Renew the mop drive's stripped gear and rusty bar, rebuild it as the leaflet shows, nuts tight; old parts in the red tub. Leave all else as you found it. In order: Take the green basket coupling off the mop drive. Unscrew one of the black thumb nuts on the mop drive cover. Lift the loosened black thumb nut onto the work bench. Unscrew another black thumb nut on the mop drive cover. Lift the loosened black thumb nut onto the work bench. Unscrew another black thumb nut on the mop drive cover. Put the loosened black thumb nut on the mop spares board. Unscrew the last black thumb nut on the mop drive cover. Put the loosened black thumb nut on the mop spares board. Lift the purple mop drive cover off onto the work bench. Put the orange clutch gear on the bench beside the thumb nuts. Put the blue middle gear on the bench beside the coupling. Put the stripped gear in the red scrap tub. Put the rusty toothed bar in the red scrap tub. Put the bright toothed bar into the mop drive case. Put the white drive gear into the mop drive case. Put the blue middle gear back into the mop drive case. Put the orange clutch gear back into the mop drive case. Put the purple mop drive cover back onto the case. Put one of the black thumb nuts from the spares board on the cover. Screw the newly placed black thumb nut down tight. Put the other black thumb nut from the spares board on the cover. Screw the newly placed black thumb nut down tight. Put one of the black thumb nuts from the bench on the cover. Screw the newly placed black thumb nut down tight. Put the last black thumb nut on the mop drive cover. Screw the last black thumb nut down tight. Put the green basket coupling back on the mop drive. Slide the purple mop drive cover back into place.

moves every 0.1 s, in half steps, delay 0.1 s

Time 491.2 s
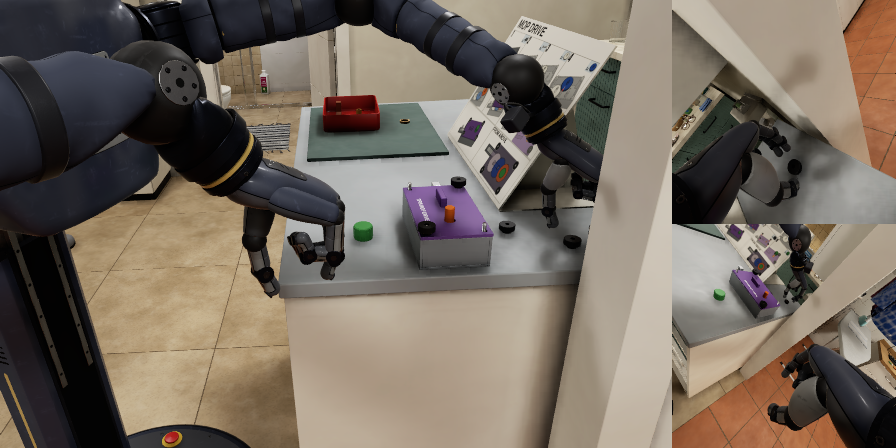C526 R486568358500600500590500543027t515517624i515575625m506543574r490541566l479539559e412518286 L580590421500600500411500545040t515481624i524425626m507426625r490460566l479461560e506514487

hold
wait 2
L500510502t500498500i500503499m500502500
L500520502t500496500i500506499m500505500
L500524502i500505500e504522500
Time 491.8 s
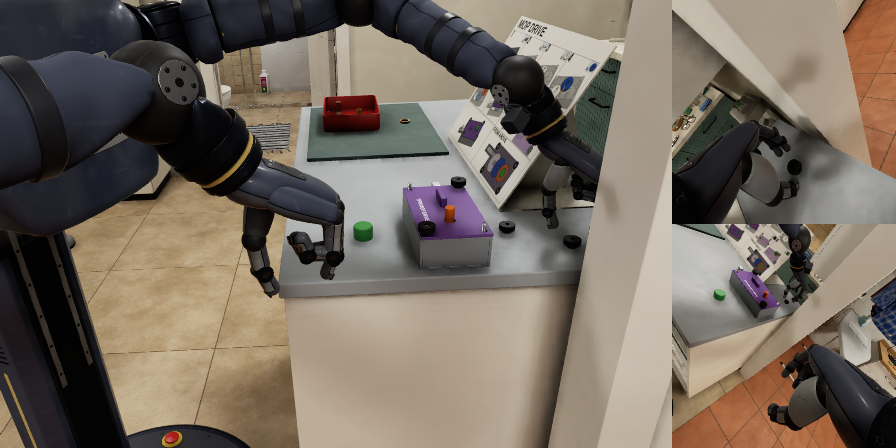C526 R486568358500600500590500543027t515517624i515575625m506543574r490541566l479539559e412518286 L581591421500600500411500545038t515480624i524427625m507426625r490460566l479461560e506516487

L500520500t500496500i500504500m500505500e501524506
L500512500t500497500i500503500m500505500
L500506500t500497500i500504500
Lt500497500i500504500m500505500
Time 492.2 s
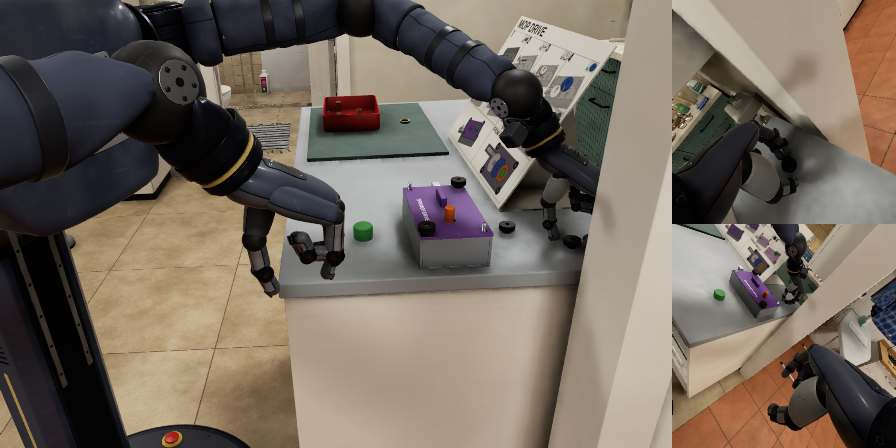C526 R486568358500600500590500543027t515517624i515575625m506543574r490541566l479539559e412518286 L581595421500600500411500545028t515476624i524432625m507433625r490460566l479461560e507519487

Lt500497500i500504500m500505500
Lt500497500i500504500m500505500
Lt500496500i500504500m500505500
Li500504500m500505500
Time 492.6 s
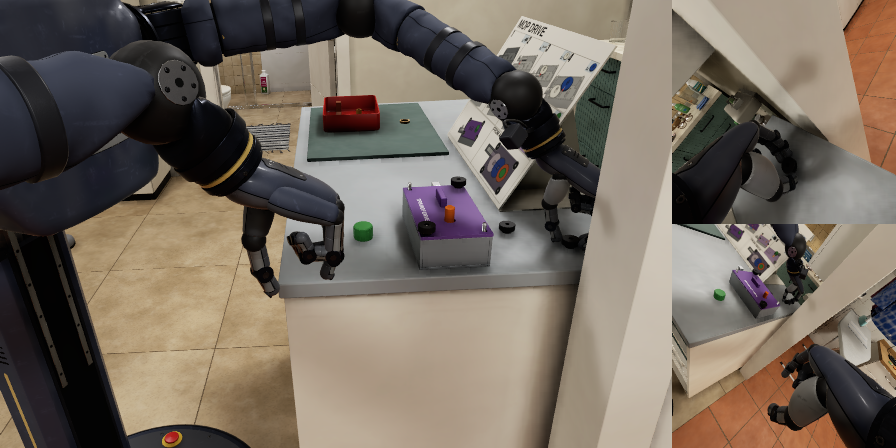C526 R486568358500600500590500543027t515517624i515575625m506543574r490541566l479539559e412518286 L581595421500600500411500545020t515473624i524437625m507438625r490460566l479461560e507519487

Lt500501500i500505500m500499500
Lt500496499i499501500m500502499
Lt501488497i499503498m499505497r500500498l500499498
L500502500t501483496i499505498m499507497r500500497l501500497
